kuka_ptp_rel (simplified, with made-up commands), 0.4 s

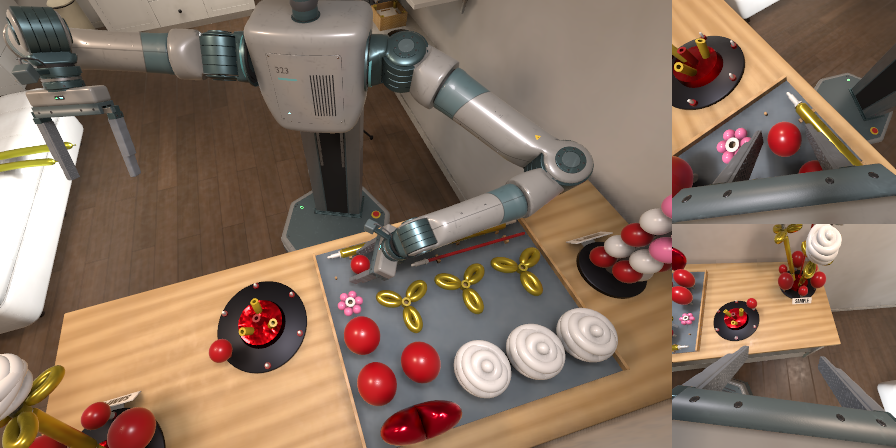R joints 125 78 -88 133 -81 91 -134, 474 -377 396, 49 9 -87, 17 -98 0, 128. L joints 71 59 -89 122 91 -57 -38, 470 174 53, -5 -50 -86, -100 10 0, 78. Torso joints 682. Base. Camera 832 217 882, -51 -13 -85, -16 99 -6

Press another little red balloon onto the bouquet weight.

L: PTP_REL {A1 -0.01, A2 -0.09, A3 0.03, A4 -0.04, A5 0.09, A6 -0.05, A7 0.00}
L: GRIP(48.0)
